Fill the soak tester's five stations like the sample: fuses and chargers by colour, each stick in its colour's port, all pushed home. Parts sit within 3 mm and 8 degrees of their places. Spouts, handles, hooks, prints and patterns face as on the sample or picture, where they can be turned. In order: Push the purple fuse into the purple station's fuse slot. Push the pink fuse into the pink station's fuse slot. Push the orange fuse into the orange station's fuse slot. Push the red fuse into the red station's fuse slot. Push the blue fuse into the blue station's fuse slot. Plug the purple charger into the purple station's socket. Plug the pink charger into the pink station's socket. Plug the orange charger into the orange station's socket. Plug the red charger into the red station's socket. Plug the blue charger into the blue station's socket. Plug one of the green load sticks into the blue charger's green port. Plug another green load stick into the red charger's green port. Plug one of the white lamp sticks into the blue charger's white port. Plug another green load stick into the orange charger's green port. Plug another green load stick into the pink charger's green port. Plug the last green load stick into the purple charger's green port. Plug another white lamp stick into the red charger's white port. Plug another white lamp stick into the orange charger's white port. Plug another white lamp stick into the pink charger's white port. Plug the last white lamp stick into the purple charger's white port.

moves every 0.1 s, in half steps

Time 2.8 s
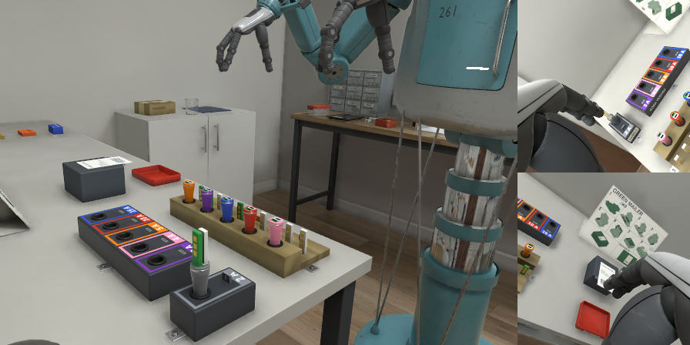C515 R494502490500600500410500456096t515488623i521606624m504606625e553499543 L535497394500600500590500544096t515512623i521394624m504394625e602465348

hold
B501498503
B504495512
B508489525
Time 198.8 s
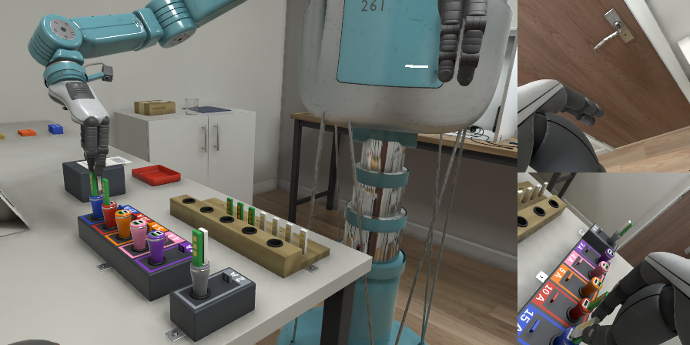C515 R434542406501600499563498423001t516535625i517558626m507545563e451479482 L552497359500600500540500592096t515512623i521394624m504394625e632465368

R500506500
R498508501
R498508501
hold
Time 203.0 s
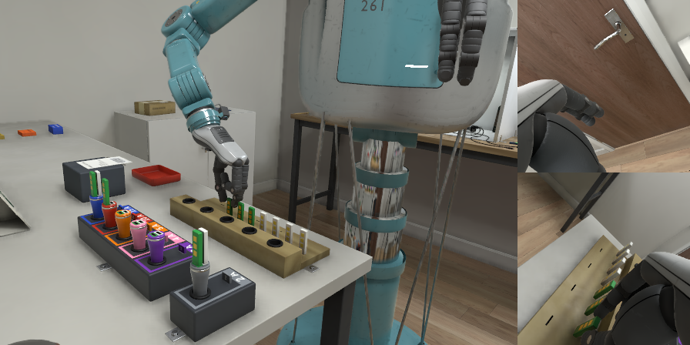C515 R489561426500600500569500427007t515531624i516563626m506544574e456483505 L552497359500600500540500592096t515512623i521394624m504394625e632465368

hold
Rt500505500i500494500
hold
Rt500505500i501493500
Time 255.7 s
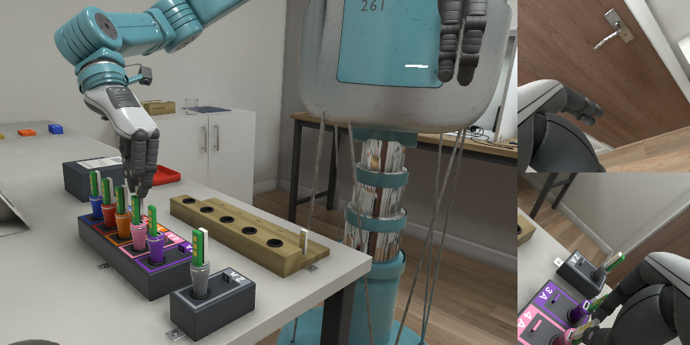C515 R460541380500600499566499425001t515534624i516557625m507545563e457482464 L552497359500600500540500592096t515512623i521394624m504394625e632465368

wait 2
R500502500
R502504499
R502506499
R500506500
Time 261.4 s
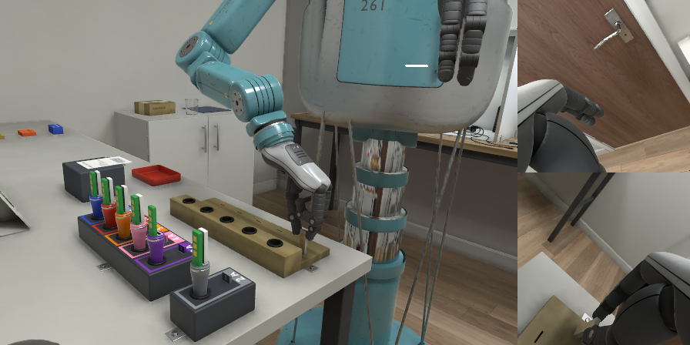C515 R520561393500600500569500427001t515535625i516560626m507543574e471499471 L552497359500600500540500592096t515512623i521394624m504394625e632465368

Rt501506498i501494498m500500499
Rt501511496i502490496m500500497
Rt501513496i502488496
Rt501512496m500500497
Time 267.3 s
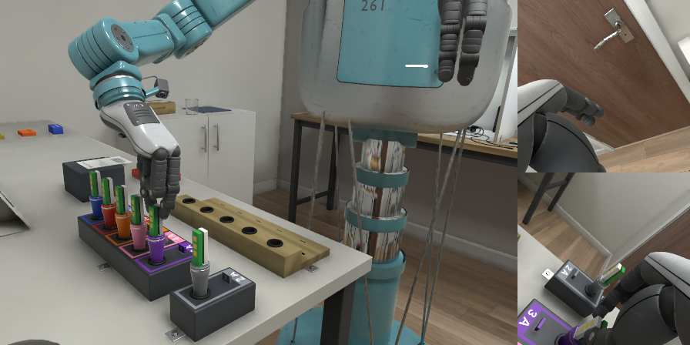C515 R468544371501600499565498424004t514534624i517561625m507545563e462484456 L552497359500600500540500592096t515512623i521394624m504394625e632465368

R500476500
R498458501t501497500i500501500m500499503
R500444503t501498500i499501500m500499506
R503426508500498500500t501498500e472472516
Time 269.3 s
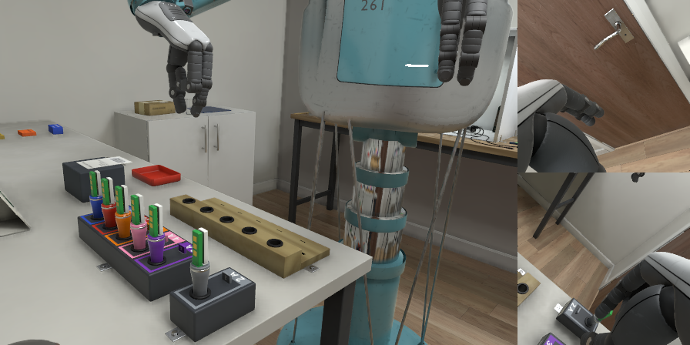C515 R476513389500600500568500427010t515529624i515565625m506543574e449473474 L552497359500600500540500592096t515512623i521394624m504394625e632465368

hold
hold
hold
hold
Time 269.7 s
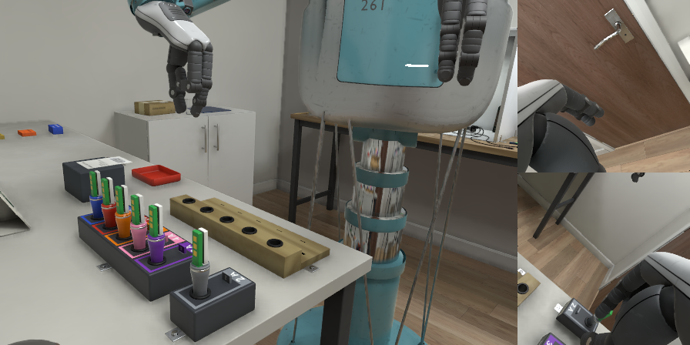C515 R476513389500600500568500427010t515529624i515565625m506543574e449473474 L552497359500600500540500592096t515512623i521394624m504394625e632465368

done
